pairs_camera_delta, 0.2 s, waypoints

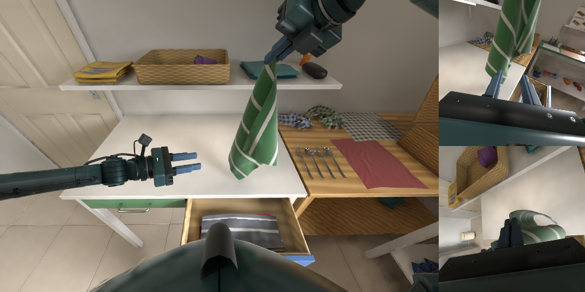R 122 -205 365, -41 13 90, 89 27 37, 2. L -76 47 480, 91 -9 40, 37 64 -68, 36. Base. Head 0 43. Camera 1403, 0 -73 -68

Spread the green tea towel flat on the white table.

R: position x=-4 y=-2 z=+1 rotation rx=+0.0 ry=-5.5 rz=-5.1 grip=-2 | L: position x=+4 y=-6 z=+2 rotation rx=+0.0 ry=+1.5 rz=+1.4 | base forward=+0 left=+0 turn_left=+0.0 | head pan=+0.1 tilt=-0.2
